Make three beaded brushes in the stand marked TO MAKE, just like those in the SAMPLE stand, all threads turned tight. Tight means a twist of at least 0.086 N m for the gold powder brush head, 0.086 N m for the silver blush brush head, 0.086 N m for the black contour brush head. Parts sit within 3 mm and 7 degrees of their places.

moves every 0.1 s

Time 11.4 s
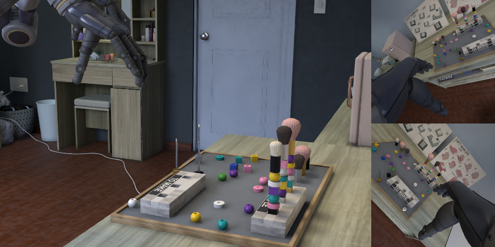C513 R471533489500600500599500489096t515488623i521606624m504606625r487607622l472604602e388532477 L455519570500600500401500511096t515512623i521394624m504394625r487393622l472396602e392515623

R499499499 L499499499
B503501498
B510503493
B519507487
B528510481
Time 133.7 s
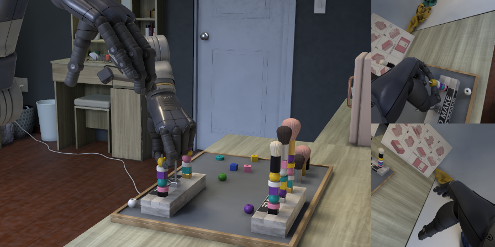C513 R479525427500600500592500461096t515488623i521606624m504606625r487607622l472604602e424538461 L495575491500600500460500592006t518469607i518439609m506456566r490458559l479460554e471532592

Lt499528518i496466517m500501505r500501503l500500502
Lt498538513i498462510m500500506r500502504l500501504
Lt498531504i501472500m500500506r500502504
Lt498516499r500501503l501501504
Lt499507499l500500502
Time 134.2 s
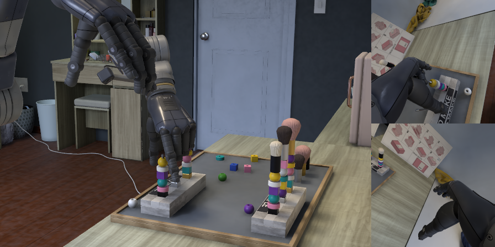C513 R479525427500600500592500461096t515488623i521606624m504606625r487607622l472604602e424538461 L496576491500600500460500592069t516510624i516395624m506456574r490461564l479461559e471532592

Lr500500502l500500502
Lr500499501
L499498500t499496501i499504501
L499488500t499488501i499511501
L500477500500499500500t500485501i500512501
L503476500500496500500t500488500i500513500
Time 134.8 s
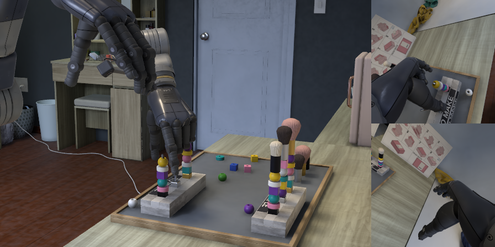C513 R479525427500600500592500461096t515488623i521606624m504606625r487607622l472604602e424538461 L496571491500600500459500591055t515501625i515405625m506456574r490460566l478461560e472532591

L506480499500493500500t500489500i500512500
L510488499500487500500t500488500i500513500e504501491
L514495499500483500500t500487500i500513500
L515499499500481500500t500489500i500512500
L515500499500481499500t500491500i500510500
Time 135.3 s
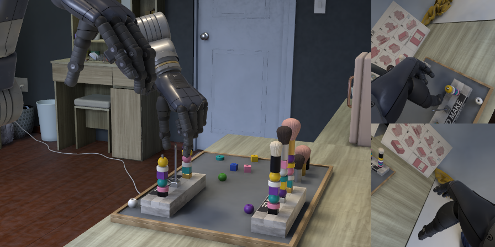C513 R479525427500600500592500461096t515488623i521606624m504606625r487607622l472604602e424538460 L502565490499600500438500578028t515483625i515425625m506456574r490460566l478461560e473533586

L515501498500481499500t500493500i500505500
L514503498500481500500t500500499i500503500
L514504499500481500500t500496499i500507499m500500497r500500498l501500498
L515504499500481499500t500499500i500501500m499500500r500500501l501500500
L515504499500481499500t500495499i500504499m500500499r500500499l500500499e508497485
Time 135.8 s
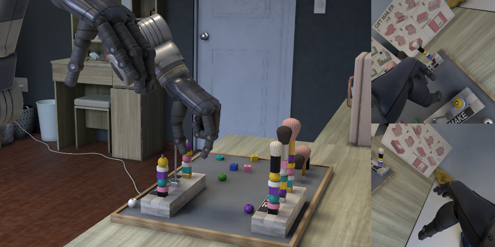C513 R479525427500600500592500461096t515488623i521606624m504606625r487607622l472604602e424538460 L510567489500600499416500554018t515477624i515433625m507456573r491460565l479461559e472535578

L514504499500481500500t500499500i500497500m500500502r500500501l500500501
L514504499500481500500
L514505499500481500500t500501501
L514505498500482500500
L513506498500482499500
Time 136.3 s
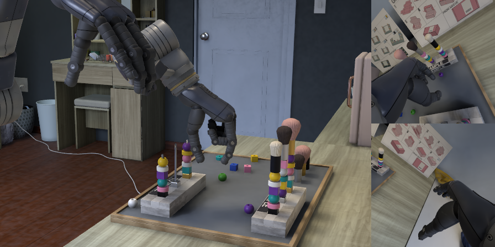C513 R479525427500600500592500461096t515488623i521606624m504606625r487607622l472604602e424538461 L519570488499600500402499518017t515476624i515431625m506457574r491460566l479461560e477533570

L513506499500481499500
L513507500500481500500
L513507499500481500500
L513507499500481500500e510490479
L513507499500481500500
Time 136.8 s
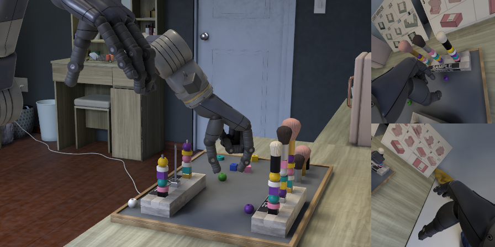C513 R479525427500600500592500461096t515488623i521606624m504606625r487607622l472604602e424538461 L527574488500600500402500482017t515476625i515431625m506457574r491460566l479461560e480530559

L513508499500481500500
L512509499500482500500
L511509500500482500500
L510510500500481500500
L509512499500482500500
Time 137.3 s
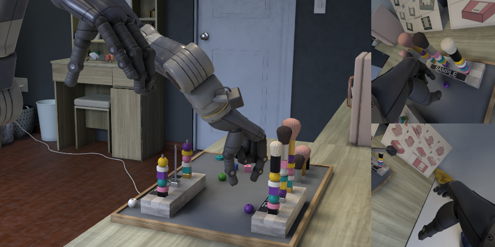C513 R479525427500600500592500461096t515488623i521606624m504606625r487607622l472604602e424538461 L534579487499600500414499448017t515476625i515431625m506457574r491460566l479461560e483525547

L506514499500487499500
L504514500500493499500
L502509502500497500500
hold
hold
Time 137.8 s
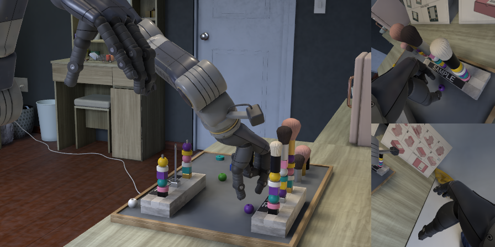C513 R479525427500600500592500461096t515488623i521606624m504606625r487607622l472604602e424538461 L536585487500600500422500437017t515476625i515431625m506457574r491460566l479461560e482522541

hold
L498508501
L498516501
L499517501
L500514501
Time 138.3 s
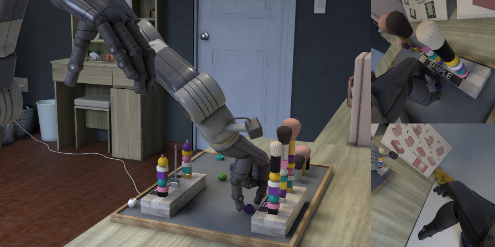C513 R479525427500600500592500461096t515488623i521606624m504606625r487607622l472604602e424538461 L536591487500600500422500437017t515476625i515431625m506457574r491460566l479461560e481522539

L499508501
hold
hold
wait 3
Lt500494500i500507501
Li500510501
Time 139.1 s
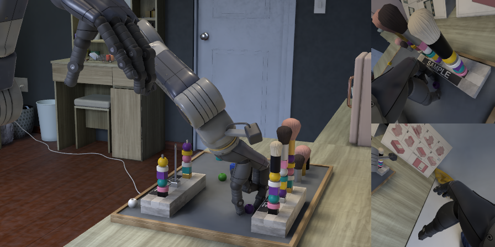C513 R479525427500600500592500461096t515488623i521606624m504606625r487607622l472604602e424538461 L536593487500600500422500437016t515475625i515431625m506457574r491460566l479461560e481522539

Lt500494500i500507500
Lt500495500i500505500
Lt500500499i500503499
Lt500496498i501508498m500500498r500500499l500500499
L499499501m500500497r499500497l500500497
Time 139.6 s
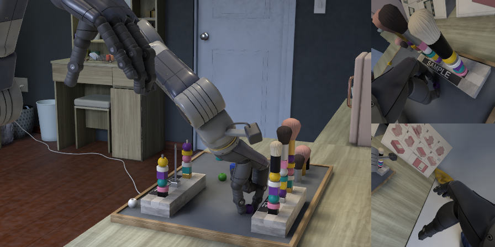C513 R479525427500600500592500461096t515488623i521606624m504606625r487607622l472604602e424538461 L536593487500600500422500437007t515471624i516440626m506456573r491460565l479461559e481522539

L499497501t501494499m500500497
L499491501m500500497r500500497
L498483502500501500500i501505499m500500497r500499497l501499498
L495478503500506500500m500500497l501499498
L492477505500513500500e504509525
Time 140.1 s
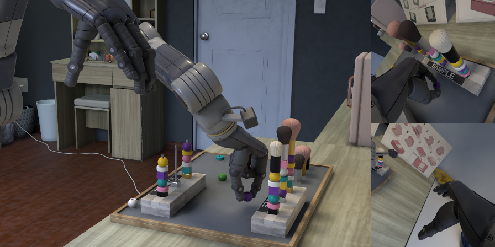C513 R479525427500600500592500461096t515488623i521606624m504606625r487607622l472604602e424538461 L534585487500600500418500442007t515470624i516440626m507456569r490459561l479460555e482524543

L489479507500518500500m500500498r500499499l500500498e502511530
L488480508500519500500t500494498i501506498m500500498r500499499e499511529
L487480507500519500500
L487480507500519500500r500500499
L486481507500519500500
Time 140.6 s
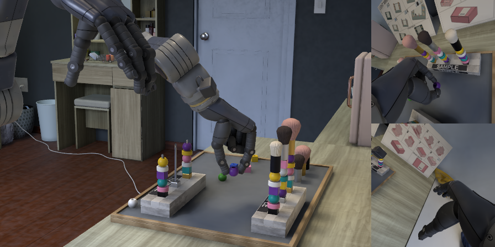C513 R479525427500600500592500461096t515488623i521606624m504606625r487607622l472604602e424538460 L529575490500600500404500471007t515470624i516441626m507456567r490458560l479460554e480530559

L486482508500519500500
L485482508500519500500
L485482508500518500500e494504522
L485482508500518500500e495503521
L484483509500519500500
